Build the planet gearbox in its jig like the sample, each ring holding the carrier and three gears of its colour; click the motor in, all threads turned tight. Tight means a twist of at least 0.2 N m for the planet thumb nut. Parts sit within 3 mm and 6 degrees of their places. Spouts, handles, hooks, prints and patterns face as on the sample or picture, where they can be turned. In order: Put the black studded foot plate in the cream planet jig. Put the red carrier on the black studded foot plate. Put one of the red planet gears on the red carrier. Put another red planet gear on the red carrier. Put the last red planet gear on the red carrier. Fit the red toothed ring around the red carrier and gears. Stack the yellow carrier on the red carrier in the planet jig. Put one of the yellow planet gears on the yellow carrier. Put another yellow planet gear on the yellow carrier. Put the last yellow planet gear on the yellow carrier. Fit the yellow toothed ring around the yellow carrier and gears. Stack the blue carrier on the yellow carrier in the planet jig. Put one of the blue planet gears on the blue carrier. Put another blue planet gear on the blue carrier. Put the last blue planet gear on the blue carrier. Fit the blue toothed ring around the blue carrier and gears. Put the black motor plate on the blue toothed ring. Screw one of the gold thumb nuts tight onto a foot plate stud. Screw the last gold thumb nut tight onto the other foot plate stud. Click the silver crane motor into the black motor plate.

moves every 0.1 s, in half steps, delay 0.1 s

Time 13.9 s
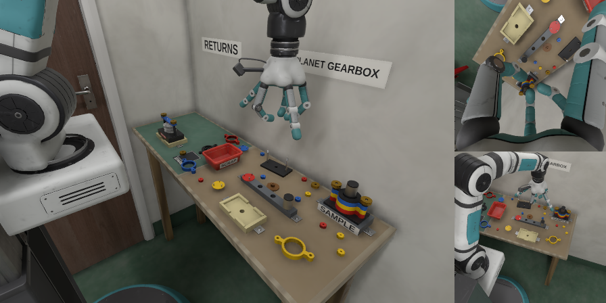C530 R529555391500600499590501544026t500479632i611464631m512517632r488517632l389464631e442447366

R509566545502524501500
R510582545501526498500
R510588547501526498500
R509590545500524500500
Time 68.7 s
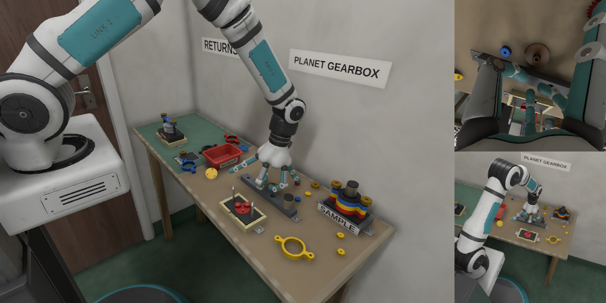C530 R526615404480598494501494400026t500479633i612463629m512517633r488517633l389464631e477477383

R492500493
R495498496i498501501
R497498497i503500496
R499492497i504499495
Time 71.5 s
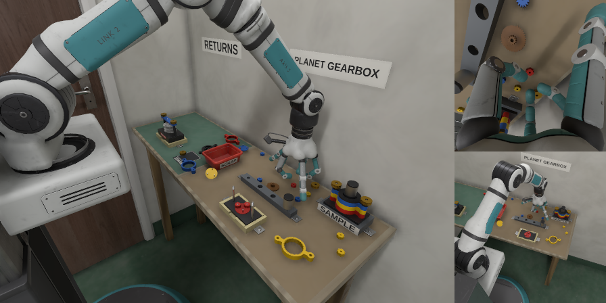C530 R552613411500600500597500525026t500479633i609465633m512517633r488517633l389464631e481482384

hold
hold
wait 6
R499500497
R497506497
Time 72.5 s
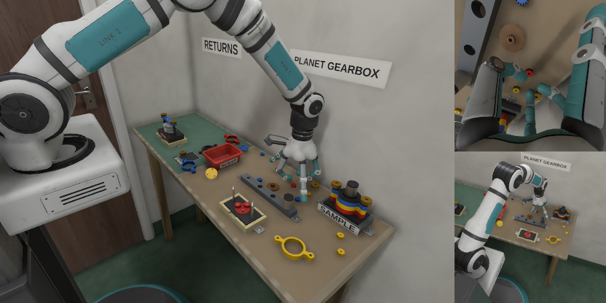C530 R552615412500600500597500526026t500479633i609465633m512517633r488517633l389464631e482483384

R497514497
R497526497
R497532497
R495526496
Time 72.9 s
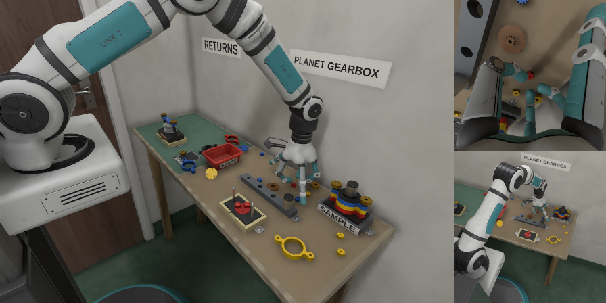C530 R552617411500600500597500526026t500479633i609465633m512517633r488517633l389464631e483485384

R496516499501500498500t500502500i504499496m499498500r501499500
R498510499t500505500m497496500r503496500
R498506499t500505500m497496500
Rt500505500m497496500r503496500
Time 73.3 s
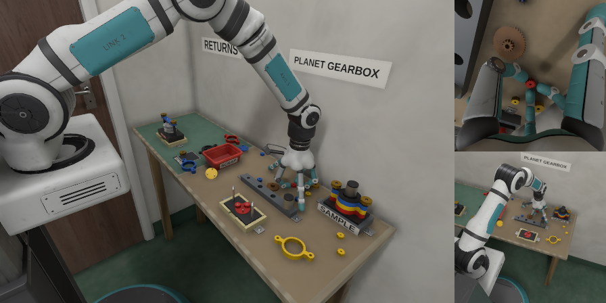C530 R551623411500600500597500526023t500481633i609465633m511516633r489516633l389464631e484488385

Rt500505500m497496500r503496500
Rt500505500m497496500r503496500
Rt500500499m500499500r501498500
R499500497t500502498i503499497m499498498r501498498l499500499
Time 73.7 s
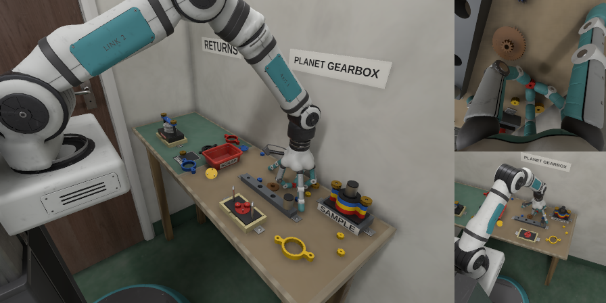C530 R551623411500600500597500526013t500487633i609465633m508512633r492512633l389464631e484488385

Rt500505496i501500499m497496496r503496496l502501502
Rt500508494i497501502m496495495r503495495l505502504
Rt500507495i495501504l507502506
Ri494502505m496495496r503495496l507502505
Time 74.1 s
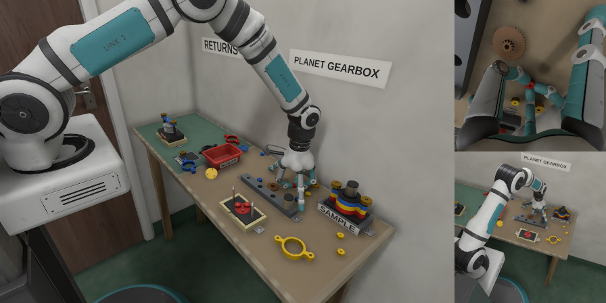C530 R551623411500600500597500526011t500487633i608465633m508511632r492511632l390465632e484488385

R499492497i495502504l506502505
R499480497i495502504l506502505
R499458497i496501503l506502504
R499434497500506500500
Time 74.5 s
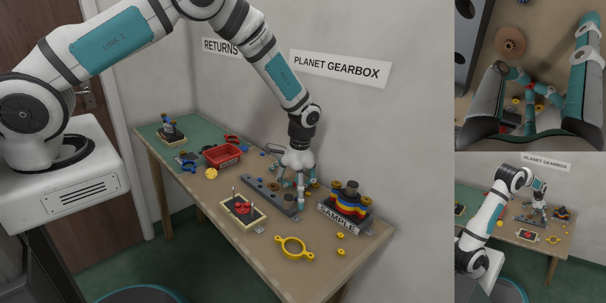C530 R551621411500600500597500526011t500487632i602467638m508511632r492511632l397467638e483486385

R492418493500520500500
R483418488500536500500l504501502
R475432479500558500500l505502503
R465452472500574500500
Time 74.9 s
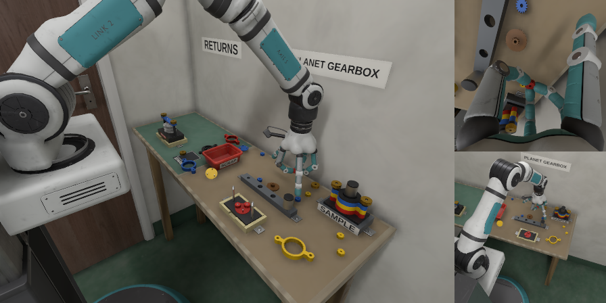C530 R550606410500600500599500512011t500487632i600467640m508511632r492511632l402468641e477476382

R458474467500582500500i499500500r504496497l505501502
R455490464500586500500
R455498464499586502500l503501501
R455498464499586502500i496501502r504495496l503501501
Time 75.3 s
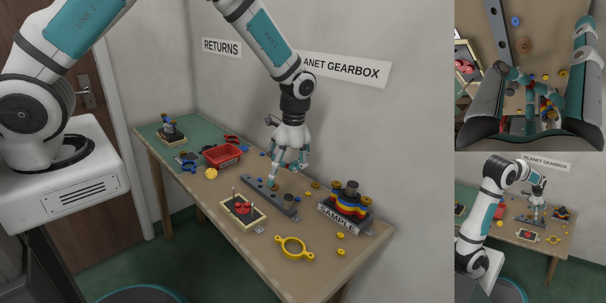C530 R542599404501600500593499462011t500487632i599468640m508511632r492511632l408470644e471467378

R453498464500586500500i494502503
R454498462500586500500
R453498464500586500500i495502503
R453500464500586500500i495502502m497495496
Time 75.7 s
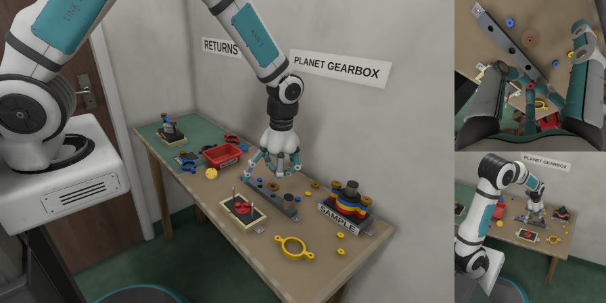C530 R533599397500600500552500414011t500487632i595469642m508511632r492511632l411471645e466462374

R453500464500588500500
R455498462499588502500
R453498464497586501500
R453500464498586499500
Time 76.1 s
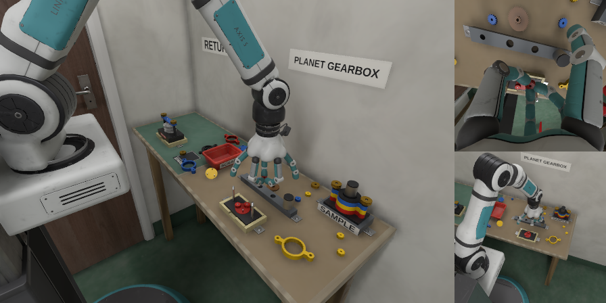C530 R522599388500600500482500402011t500487632i589471645m508511632r492511632l411471645e461457371

R455510464500586500500
R457524465500584500500
R462544469500578500500
R468554475500570500500
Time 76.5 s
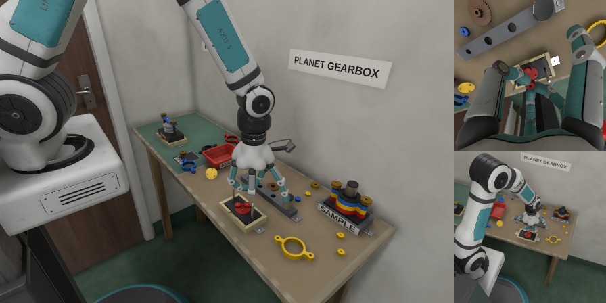C530 R513601382500600500432500426011t500487632i589471645m508511632r492511632l411471645e457455368

R478544484500550500500
R489528490500528500500
R494512494500512500500
hold
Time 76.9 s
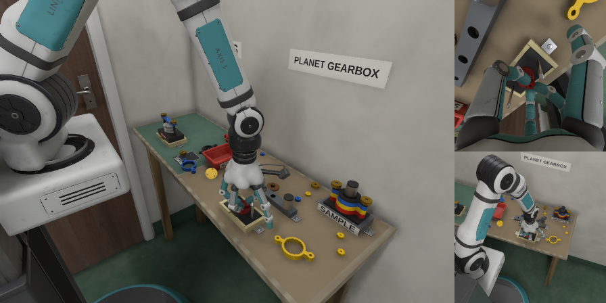C530 R508611377500600500407500464011t500487632i589471645m508511632r492511632l411471645e462458367

R498498499
hold
R500498500
hold
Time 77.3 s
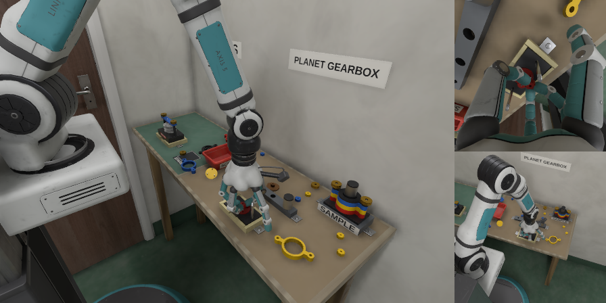C530 R507612377500600500406500466011t500487632i589471645m508511632r492511632l411471645e463458367

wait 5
R499500497
R499504497
R499508497
R498510499
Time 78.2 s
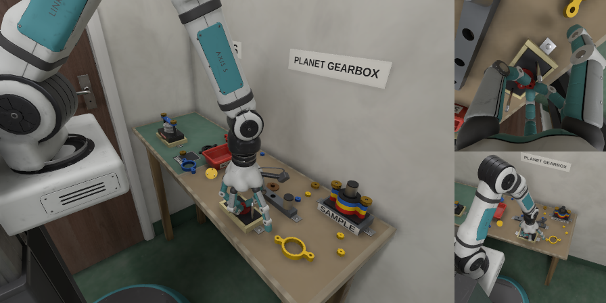C530 R507613377500600500406500465011t500487632i589471645m508511632r492511632l411471645e463459368

R498510499
R498508499
R499508497
R499508497
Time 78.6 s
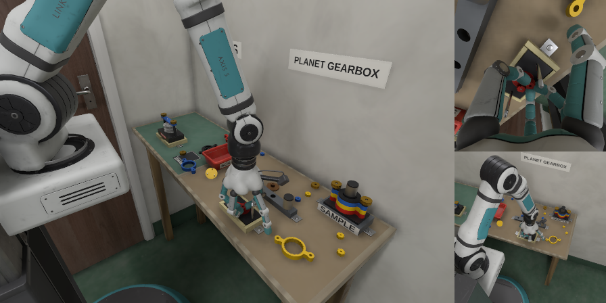C530 R507615377500600500406500465011t500487632i589471645m508511632r492511632l411471645e465460368

R499508497
R498508499
R498506499
R498504499
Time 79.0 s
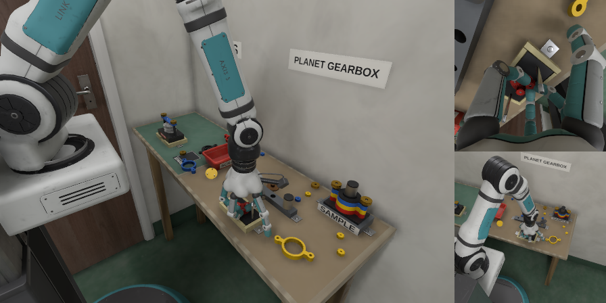C530 R507617377500600500406500465011t500487632i589471645m508511632r492511632l411471645e467461368

hold
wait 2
Rt500503498m498498498r502497498
R498496499t500501500m500499500r500499500
Rt500499500m500501500r500501500
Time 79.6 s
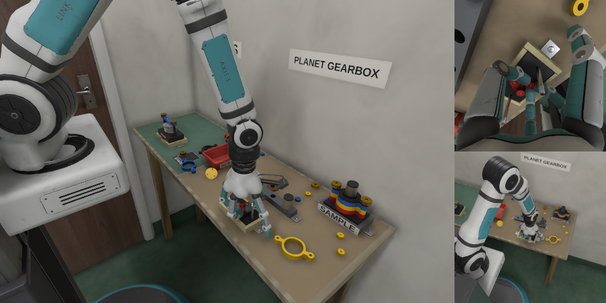C530 R507617377500600500406500465011t500487632i589471645m508511632r492511632l411471645e467462368

Rm500501500r499501500
R501498498t500499499m501501499
Rt500498499i502499499r499501499l498500499
Rt500494499i504499498m503504499r497504499l496499498
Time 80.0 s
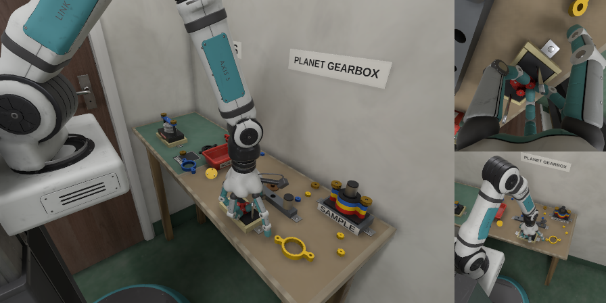C530 R508617377500600500406500465015t500485632i589471645m509513632r491513633l411471645e467461368

Rt500493500i514496493m503505500r497505500l489496494
Rt500495501i516495491m503504501r497504501l483494490
R498496499t500498501i513496492r499502501l485495490
R498490499t500497500i510496492m503503500r497503500l489497492
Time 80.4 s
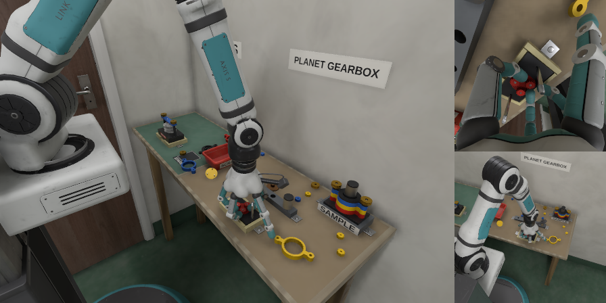C530 R508617377500600500406500465026t500479632i603467638m512517632r488517632l397466637e467461368

R498478499500498500500t500493500i507497493m504506500r496505500l493498494
R499458502500494500500t500490500i506498495m506508500r494508500l495499496
R498438508500488500500t500489504m506509504r493509504l497499497
R495434522501470503500t500490507m507509508r493510508
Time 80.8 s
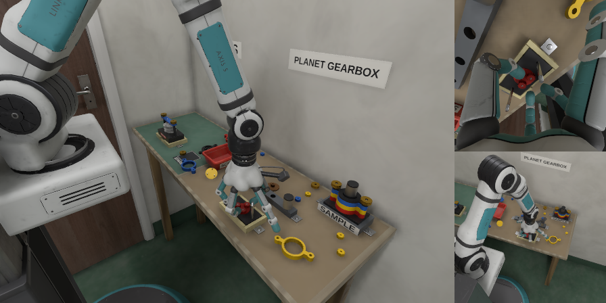C530 R508611377500600500407500462041t500471633i612464630m517523632r484523633l389464630e463458368

R494444538501450503500t500489511m507510511r493509510
R493464554503434503500r495507508l499500499
R489482566503424503500
R489494572505420504500
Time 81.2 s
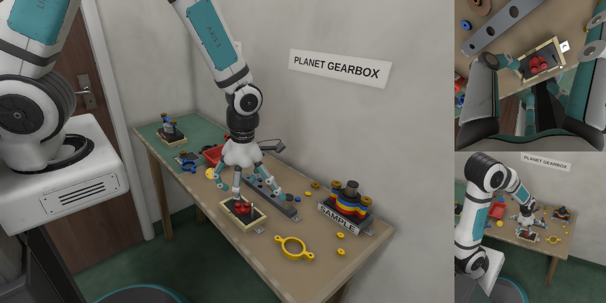C530 R506601387498600501429499429067t500458644i613464629m525534643r476534643l388464629e454453369

R488498576506420502500
R488500576508420502500
R486500575508418502500
R489498574508418502500
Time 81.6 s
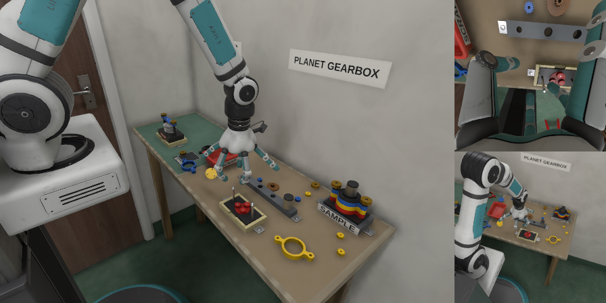C530 R504600401496600502474501403069t500458644i613464629m525534644r475534644l387464629e454454376

R487498573508420502500
R488498576510420501500
R488498576510420501500
R487500573510420501500
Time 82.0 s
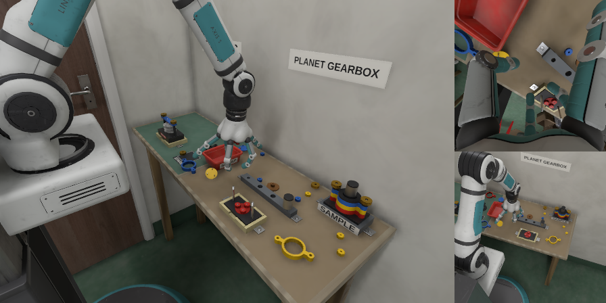C530 R501600420492600504541506409069t500458644i613464629m525534644r475534644l387464629e454456383

R489498574511420499500
R489498574511418499500
R488498576513418500500
R488500576513420500500
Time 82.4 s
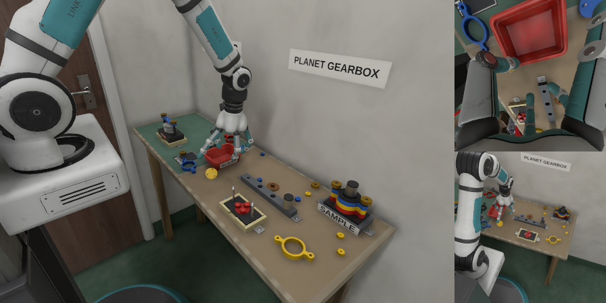C530 R498600437490599505585511449069t500458644i613464629m525534644r475534644l387464629e454460391

R489498574513420500500
R489498574513420500500
R489498574515420499500
R489498574515420499500
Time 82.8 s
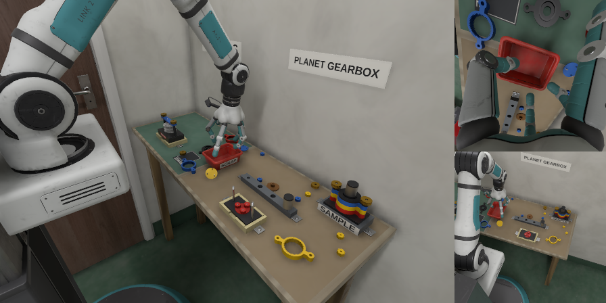C530 R496600453486599506599513507069t500458644i613464629m525534644r475534644l387464629e454464399

R489498574515420499500
R489498574516420497500
R489498574516420497500
R487498573516422497500
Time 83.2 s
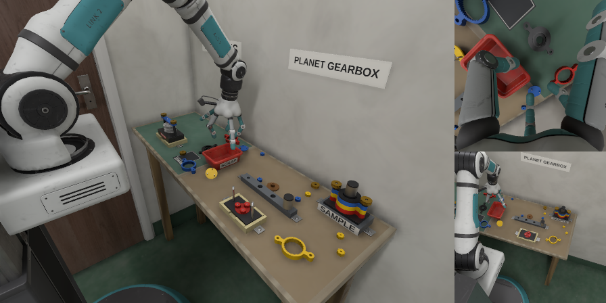C530 R494600468484598508582509556069t500458644i613464629m525534644r475534644l387464629e454470406

R488500570518422497500
R491508560518428497500
R493516548514438496500
R494520532511456497500
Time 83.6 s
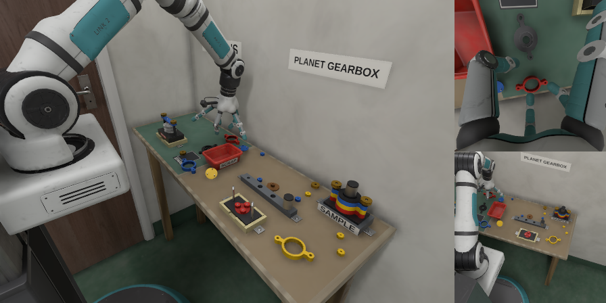C530 R491602485481598509534497594069t500458644i613464629m525534644r475534644l387464629e454477413

R497518516507474498500
R499510504
R498502499502498501500
hold
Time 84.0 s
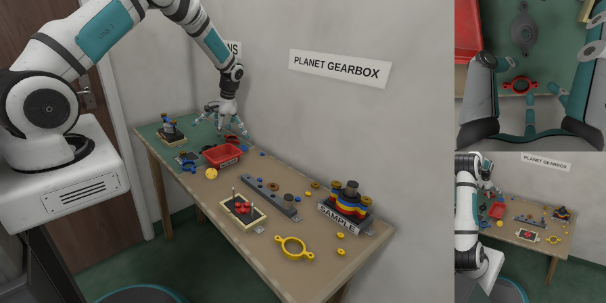C530 R490605488481598510517494598069t500458644i613464629m525534644r475534644l387464629e455481417

R501498496500500500500
hold
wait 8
R495496503
R491496510
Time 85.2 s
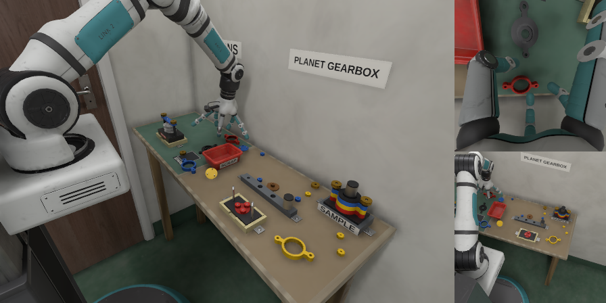C530 R490605488480598510517493598069t500458644i613464629m525534644r475534644l387464629e455481417

R479498525
R469500538
R457508553
R452514562
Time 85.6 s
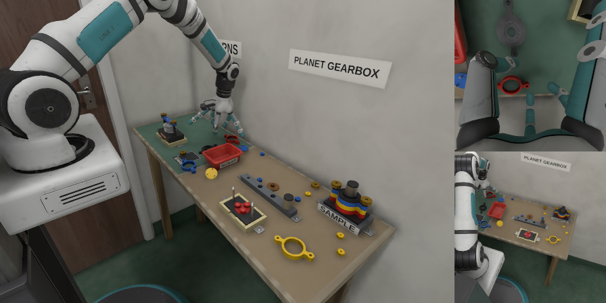C530 R486605494480598510517494598069t500458644i613464629m525534644r475534644l387464629e453483419

R456526557
R464530547
R476526530
R487516515
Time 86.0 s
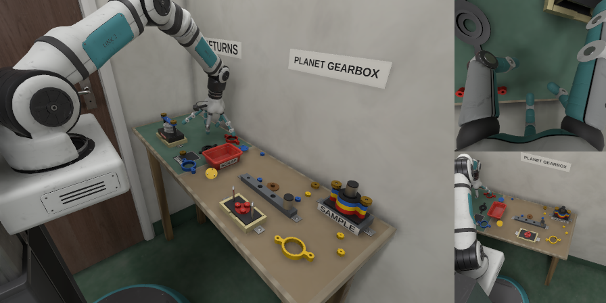C530 R477612507480598509517494598069t500458644i613464629m525534644r475534644l387464629e450491427

R494516504
R498518499
R499514497
R499508496
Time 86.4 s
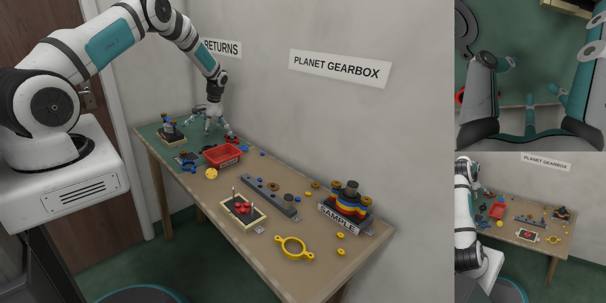C530 R476615509480598510517494598069t500458644i613464629m525534644r475534644l387464629e449494429

R500502494
R501500490
R501496485
R500496479
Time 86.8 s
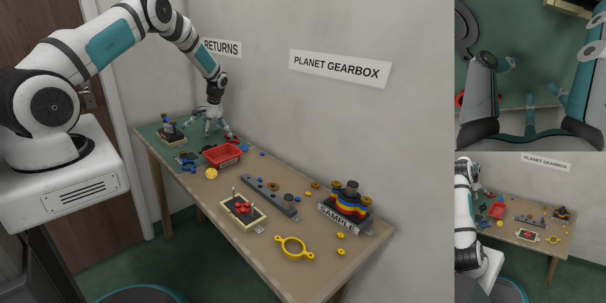C530 R476617507480598510517493598069t500458644i613464629m525534644r475534644l387464629e450495429

R500498473
R502498469
R502496469
R502498469
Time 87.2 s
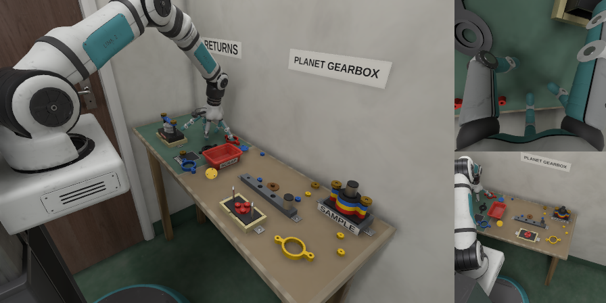C530 R476617503480598510517493598069t500458644i613464629m525534644r475534644l387464629e450491427

R501498471
R502498475
R501496484
R499496489
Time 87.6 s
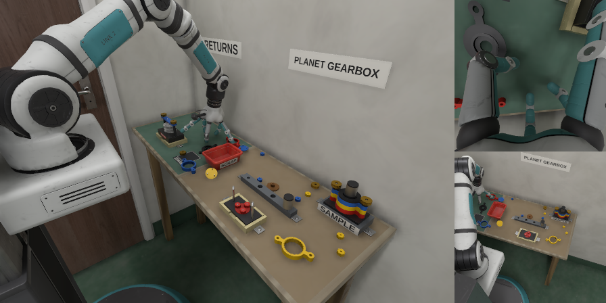C530 R476617497480598510517493598069t500458644i613464629m525534644r475534644l387464629e450488425

R499496497
R499494504
R499484504
R500476500
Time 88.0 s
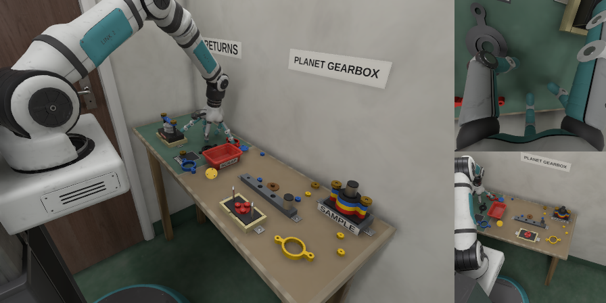C530 R476616497480598510517493598069t500458644i613464629m525534644r475534644l387464629e450487424

R499480497
hold
hold
R501498498
R501496498
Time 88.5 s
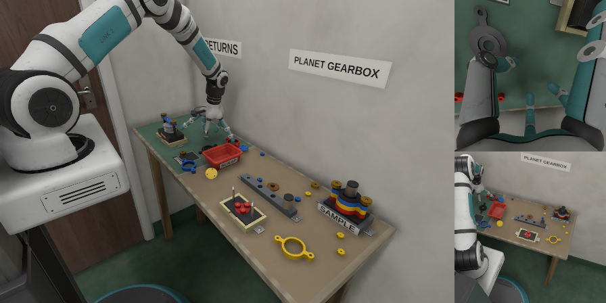C530 R476613497480598510517493598069t500458644i613464629m525534644r475534644l387464629e450486423

R501488496
R502480494500504500500
R511478491496512499500
R525484487493524496500
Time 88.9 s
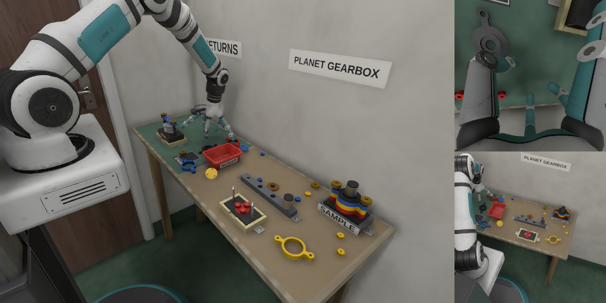C530 R477611497481598510519494598069t500458644i613464629m525534644r475534644l387464629e450484423

R544490481488538492500
R559496473487548489500
R571498468487554489500
R574498465487558487500
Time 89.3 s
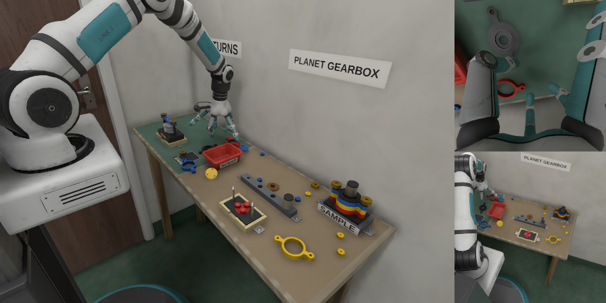C530 R488609492489599506547500588069t500458644i613464629m525534644r475534644l387464629e451484421

R565498469489554488500
R552502475491546489500
R535508484495532490500
R518514489496518492500
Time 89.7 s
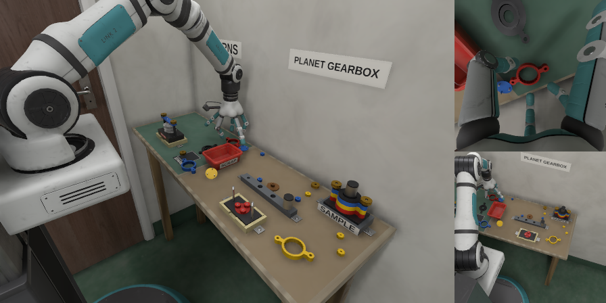C530 R500610487497600501574501568069t500458644i613464629m525534644r475534644l387464629e455485420

R506508494499508497500
hold
hold
R499498497
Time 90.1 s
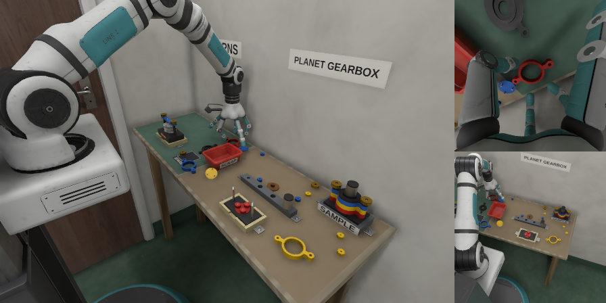C530 R503612486500600500579500561069t500458644i613464629m525534644r475534644l387464629e456486420

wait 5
R501500498
R501506498500502500500
R503514499
R502526501500502500500
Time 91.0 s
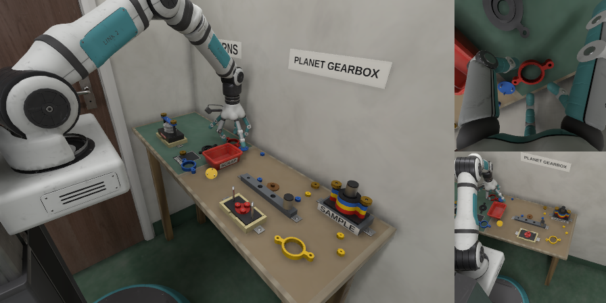C530 R503613486500600500580500561069t500458644i613464629m525534644r475534644l387464629e456487420

R502532501500504500500
R501526498
R501514498t500502498m499498498r501498498
R499508497t500505494m497495494r503495494
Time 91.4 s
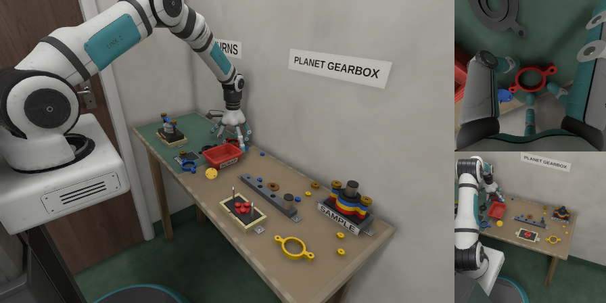C530 R503619487500600500581501559068t500458644i613464629m525534644r475534644l387464629e458491422

R499506497t500508490m495493490r505493490
R499506497t500510491m494492491r506492491
R501506498t500509495m499500500r501499500
Rt500502502i499500501m500500502r500500502l502500502
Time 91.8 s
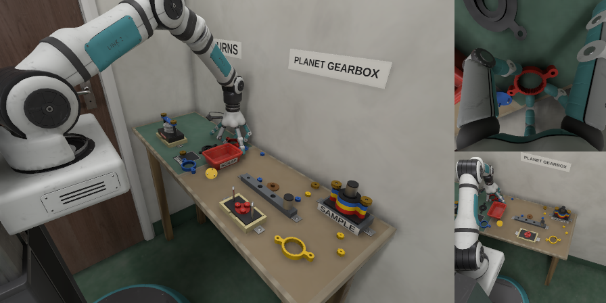C530 R503621487500600500581500559053t500465636i613464629m520528635r480527636l387464629e458493423

R499500497i496501503m499498501r502498501l504501503
R499502497t500501501i494502505m496494498r504494498l506502505
Rt500503499i494502505r504495498l506502505
Rt500505497i494502505m496495497r504496497l506502505
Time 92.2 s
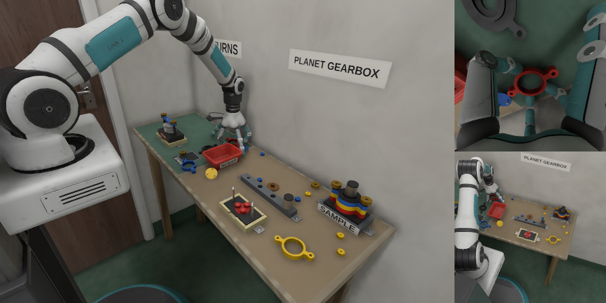C530 R503621487500600500581500559052t500466638i608465633m520527637r480527637l392465633e458493423

Ri494502505m496496497l506502505
Rt500505497i494502504l506502504
Ri494502504l506502504
Ri494502504l506502504
